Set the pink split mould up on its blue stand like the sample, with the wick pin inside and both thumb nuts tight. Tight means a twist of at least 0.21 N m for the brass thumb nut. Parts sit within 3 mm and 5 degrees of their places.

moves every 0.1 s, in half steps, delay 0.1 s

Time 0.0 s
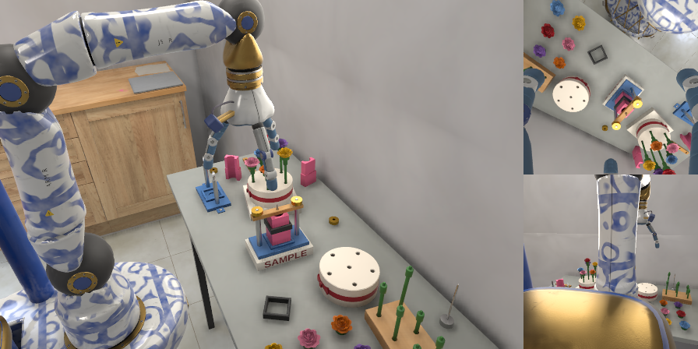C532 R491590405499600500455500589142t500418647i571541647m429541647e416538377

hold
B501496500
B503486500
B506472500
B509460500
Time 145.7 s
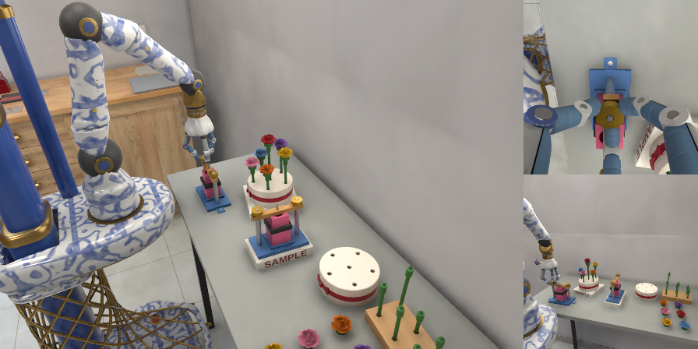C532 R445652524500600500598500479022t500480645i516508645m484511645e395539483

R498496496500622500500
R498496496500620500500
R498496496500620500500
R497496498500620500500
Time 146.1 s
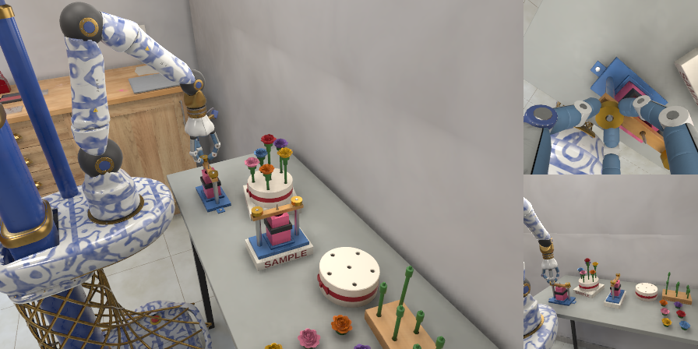C532 R445652524500600500546500411022t500480645i516509645m483510645e395539484

R497496498500622500500t500521489i476490485m522479482
R498496499500618500500
R497496501500594500500
R497496501500566500500
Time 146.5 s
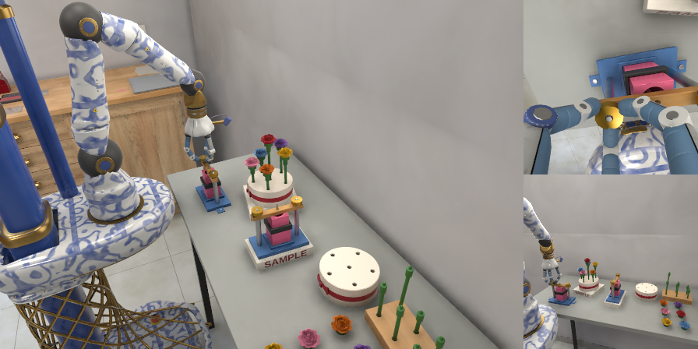C532 R445652523499600500454499411022t500480645i515509645m483510646e395539484

R497496501500536500500
hold
hold
hold
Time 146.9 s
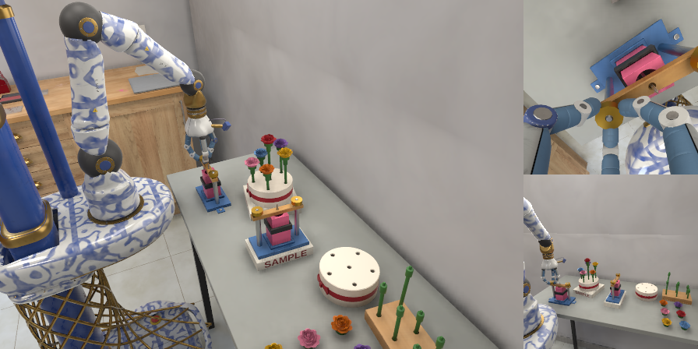C532 R445652523499600500435499424022t500480645i515509645m483510646e395539484

R499496502500492500500t500511495i487495494m513489493
R499496502500482500500t500499500i499500500m501500500
R497496501500458500500i501500500m499500500
R497498501500432500500t500499500i501500500m499500500
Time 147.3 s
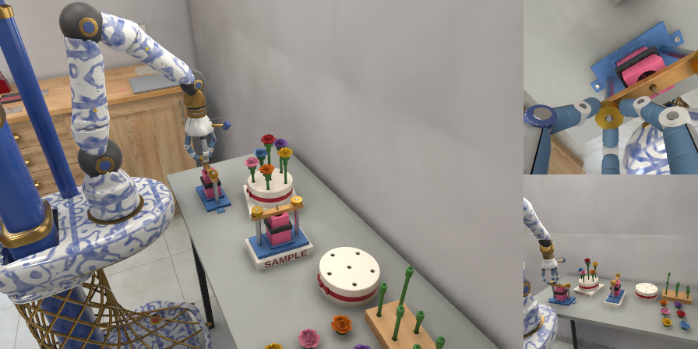C532 R445652523499600500439499421024t500479646i516510646m482510646e395539484

R500498500500406500500t500499499i501500499m499501499
R500500500500390500500t500498500i502500499m498502500
R500500500500382500500t500494500i506502500m496503500
R500500500500380500500t500495501i508503501m495503501
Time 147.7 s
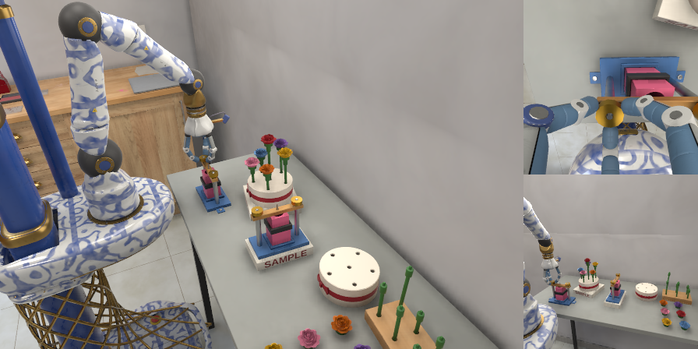C532 R445652523500600500508500400030t500476646i519511645m480511646e395539483

R500498500500378500500t500497501i506503501
R500500500500378500500
R500500500500380500500i501501500
R500500500499380502500
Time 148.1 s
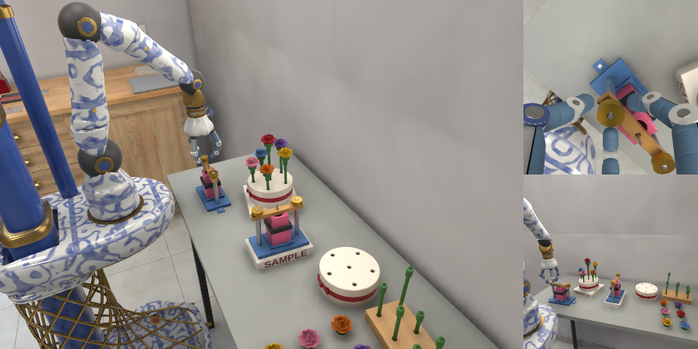C532 R445652523500600500575500434040t500472647i525514646m476514647e395539483

R500498500499380502500
R500500500500380500500
R500500500500378500500
R500500500500378500500
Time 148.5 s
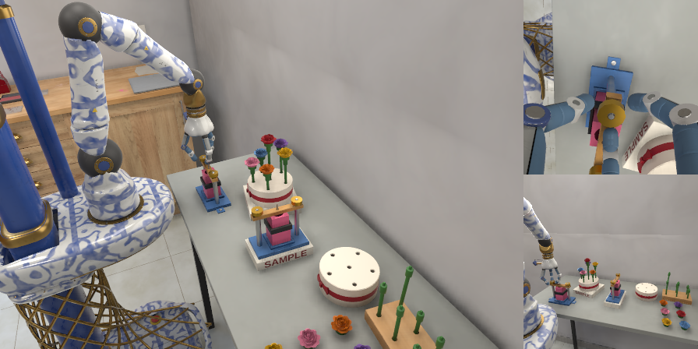C532 R445652524500600500599500515041t500472647i525514646m476514647e395539483

R500498500500380500500
R500498500500380500500
R500500500500380500500
R500500500498380499500
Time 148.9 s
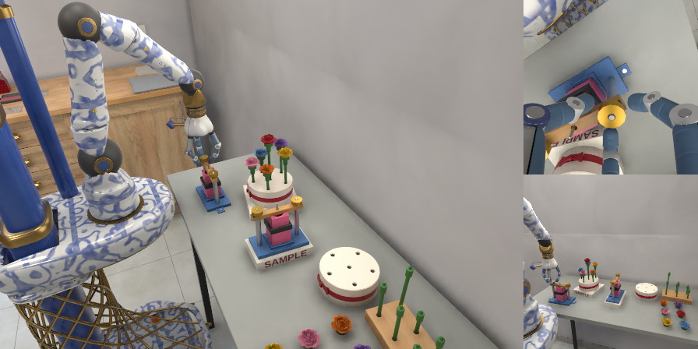C532 R445651524500600500551500586041t500472647i525514646m476514647e395539483

R500500500498378499500
R500500500500378500500
R501500498499380502500
R501500498500380500500
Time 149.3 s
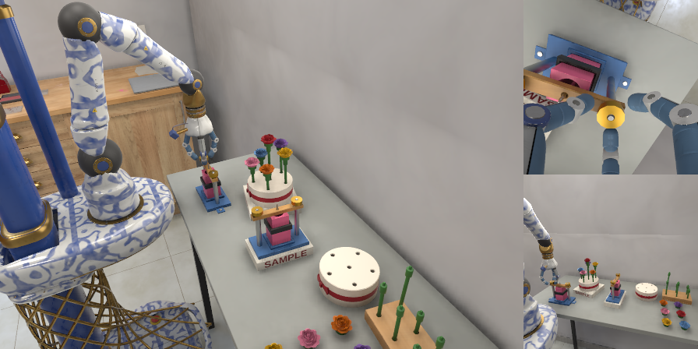C532 R445652524500600500466500594041t500472647i525514646m476514647e395539483

R500498500500380500500
R500498500498380499500
R500500500498380499500
R500500500500384500500
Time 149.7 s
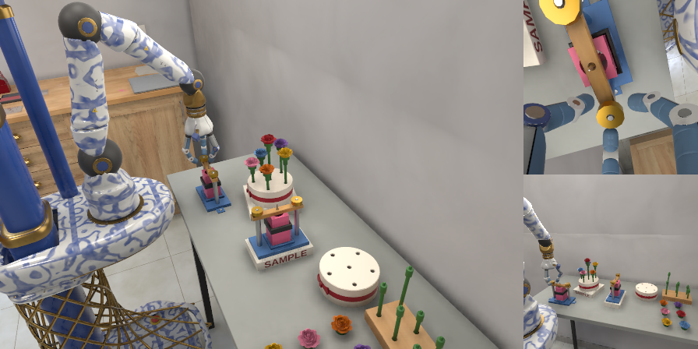C532 R445651523500600500406500535041t500472647i525514646m476514647e395539483

R500500500500406500500
R500500500500432500500
R500500500500464500500
R500500500500488500500
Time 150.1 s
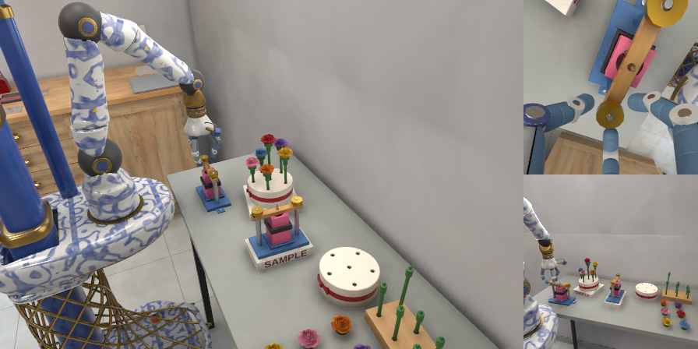C532 R445652523500600500406500467041t500472647i525514646m476514647e395539483

hold
hold
R500498500500508500500t500506500i496498500m505497500
R500498500500518500500t500511500i491495500m510494500
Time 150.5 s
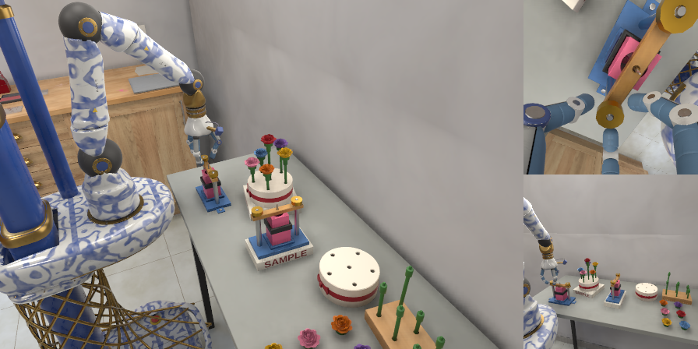C532 R445652524500600500407500463041t500472647i525514646m476514647e395539483

R500500500500540500500t500512500i490494500m511494500
R500500500500564500500t500505500i490494500m505497500
R499500497500586500500t500505497i496498498m506496496
R499502497500600500500t500514492i486493491m517488489
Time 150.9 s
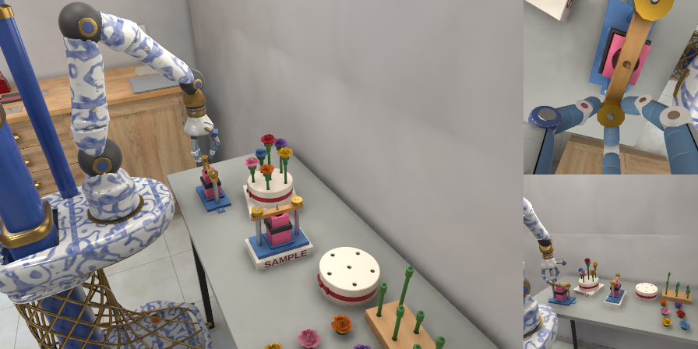C532 R445651524500600500401500489025t500479648i518510647m483511648e395539483

R500502500500604500500t500522488i477488484m526482481
R500500500500604500500t500523487i475487483m528481479
R500498500500604500500m527480480
R500498500500606500500
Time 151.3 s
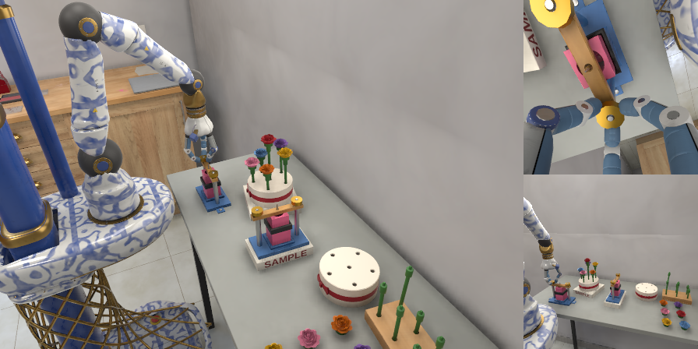C532 R445652524500600500419500559022t500481646i516509645m484512646e395539483

R501498498500606500500
R501498498500604500500m526479480
R501498498500604500500
R501498498501606498500
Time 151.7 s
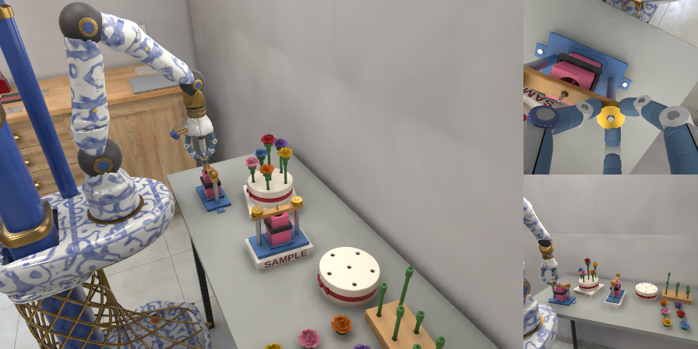C532 R445652524500600499491501600022t500481646i516509645m484512646e395539483

R501498498501606498500
R501496498500606500500
R501496498502604501500i475488484m525477480
R501498498500602500500
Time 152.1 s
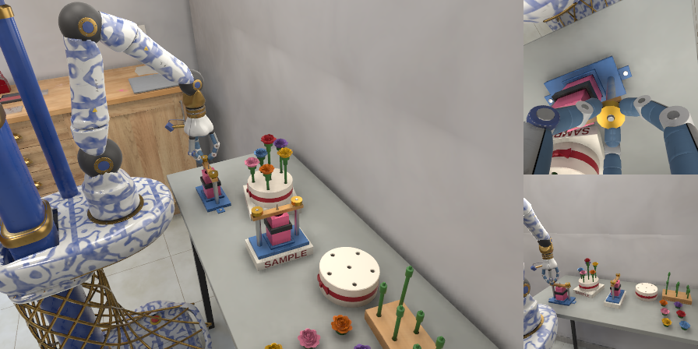C532 R445652524500600499563501578022t500481646i516509645m484512646e395539483

R501496498500594500500
R501496498500584500500
R500496496501578498500
R500498496500576500500
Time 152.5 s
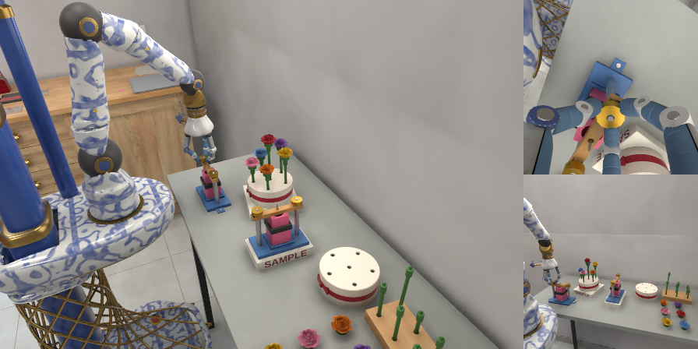C532 R445652524500600499597500523022t500481646i516509645m484511646e395539483

R500496496500576500500
R499496497500578500500
R499496497500578500500
R499496497500576500500i475489484m525476480
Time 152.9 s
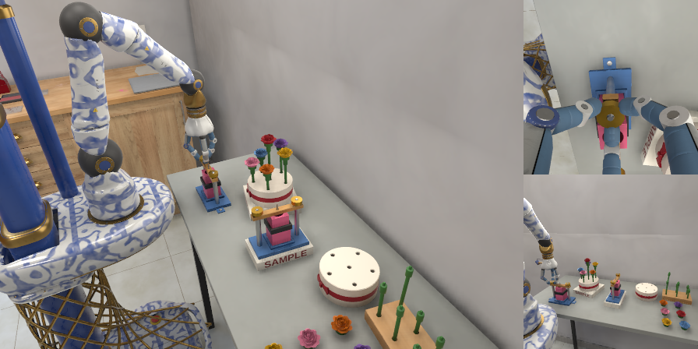C532 R445652524500600499595500468022t500481646i517509645m484511646e395539484

R499496497501576498500
R499496497501578498500i474491484m523475480
R499496497500578500500
R500496500500574500500i472494484m521474480
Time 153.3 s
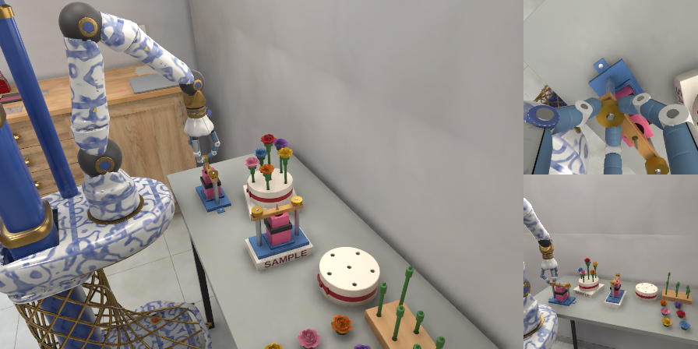C532 R445652524500600500569500428022t500480646i518506645m486512646e395539483

R500496500500558500500
R500500500500488500500i471498485m519471480
Rm519470479
hold
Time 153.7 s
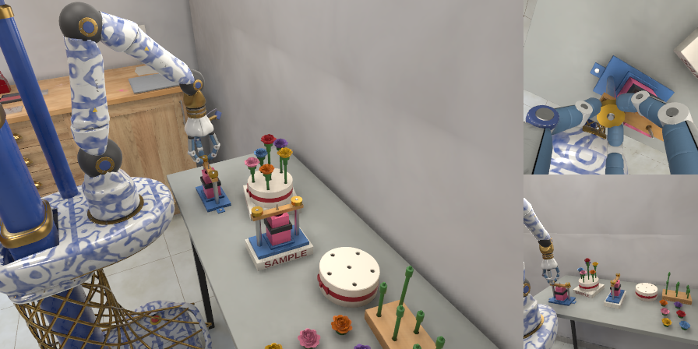C532 R445652524499600500546500411022t500481646i519505645m487514646e395539484

Ri472497485m520470479
hold
R498498499t500518491i479494489m518477484
Rt500506497i492499497m506493496
R498496499t500499500i500501500m499500500
Rt500499500i501501500m499500500
R498494499t500498500i501501500m498500500
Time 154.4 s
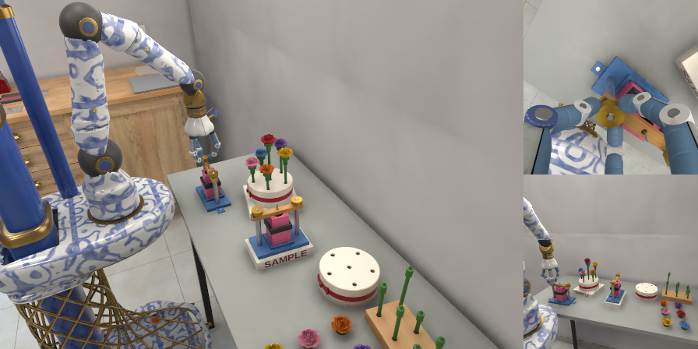C532 R445652524499600500553500415026t500479646i520506646m485514646e395539484

R500484500t500498500i501502500m498500500
R502472501t500495500i503504500m493502500
R502458504t500489500i509508500m488504500
R507446511t500487500i511509500m486505500
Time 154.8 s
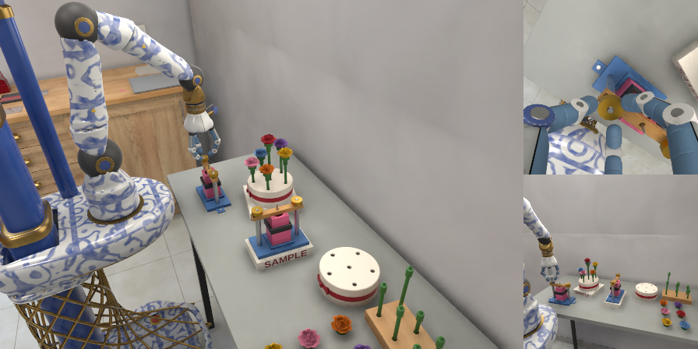C532 R445648524500600500552500415033t500475646i522509646m481515646e393538482

R513434524i509508501
R520432537t500495500m494502500
R525444545m497500500
R526460546
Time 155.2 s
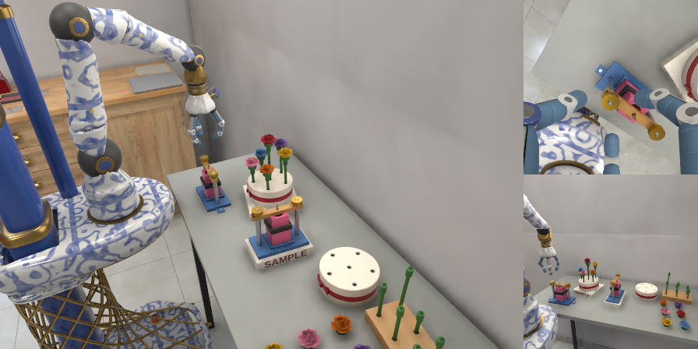C532 R448633531500600499552500415058t500463646i532518647m468519647e392538482

R522476537
R515488525
R508494514
hold
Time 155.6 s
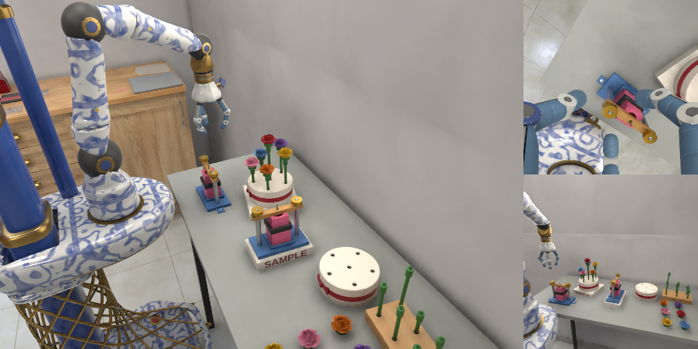C532 R452630536499600499552500415059t500463646i532518647m468519647e396539485

hold
hold
hold
hold
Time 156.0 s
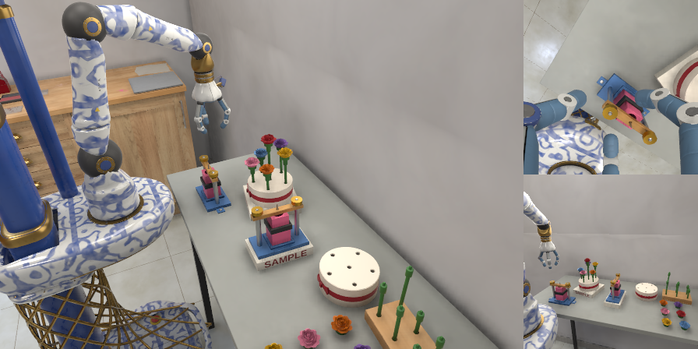C532 R452630537499600499552500415059t500463646i532518647m468519647e396539485

hold
hold
hold
hold
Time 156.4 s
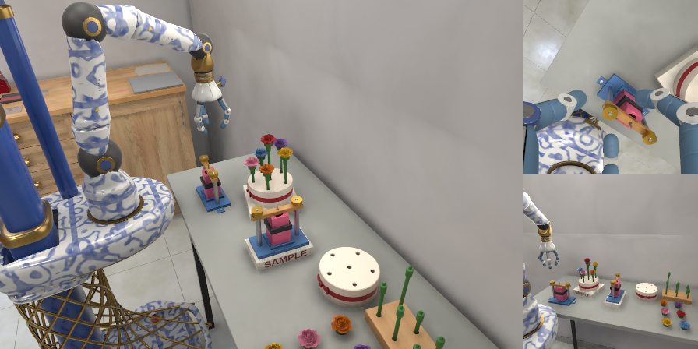C532 R452630537499600500552500415059t500463646i532518647m468519647e396539485

done
